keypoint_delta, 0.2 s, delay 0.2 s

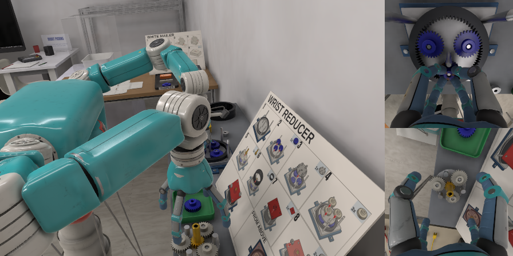R -28 398 444, 0 100 1, 90 0 -43, 121, tips 0 -68 123, 67 0 123, 0 67 123, -67 0 124. L -14 463 823, 0 100 0, 77 0 -63, 16, tips 0 15 123, 15 0 123, 0 -14 123, -14 0 122. Base. Camera 510, -3 43 90, 100 8 0

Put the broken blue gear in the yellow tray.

R500500500496500502504500498t500500500i501500500m500500500r500500500 L500458504488500510511500491t500495498i493500497m500507497r505500498 B500500500
